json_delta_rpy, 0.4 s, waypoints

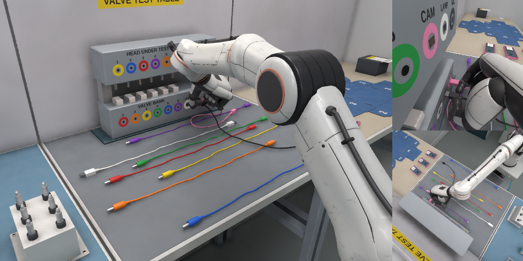R 895 -204 901, 49 1 -87, 5 -100 2, 1, tips 24 50 154, 26 81 157, 9 64 90, -15 61 80, -31 59 73. Base. Camera 37 313 1312, 77 -45 -45, -49 -87 1

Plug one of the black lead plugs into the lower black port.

{"arm": {"position": {"x": 5.9, "y": 0.7, "z": -0.1}, "rotation": {"roll": 0.2, "pitch": -0.4, "yaw": -1.1}, "grip": 0.00, "thumb": {"thumb_x": 3.2, "thumb_y": 19.0, "thumb_z": -9.0}, "index": {"index_x": 4.4, "index_y": -20.1, "index_z": -12.0}, "middle": {"middle_x": 0.0, "middle_y": 0.0, "middle_z": -1.1}, "ring": {"ring_x": -0.4, "ring_y": 0.5, "ring_z": -0.4}, "little": {"little_x": 1.1, "little_y": -0.3, "little_z": 0.5}}, "base": {"forward": -0.1, "left": 0.0, "turn_left": 0.0}}
